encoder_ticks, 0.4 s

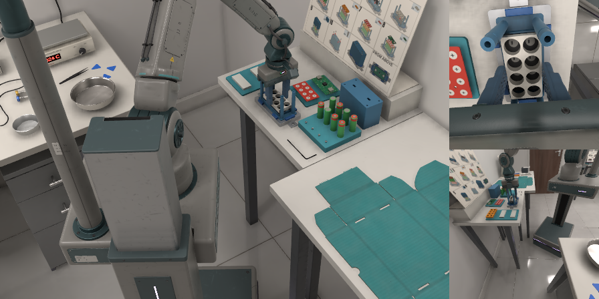R joints 11 44 -36 110 41 39 78, 439 -295 849, 0 1 -100, -51 86 1, 45. Torso joints 525. Base. Camera -835 -232 1899, 71 6 -70, 2 -100 -6
2170,2550,1643,3300,2510,2495,2935,45,525,0,0,2048

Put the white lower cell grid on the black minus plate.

2174,2558,1650,3300,2516,2487,2931,35,525,0,0,2048
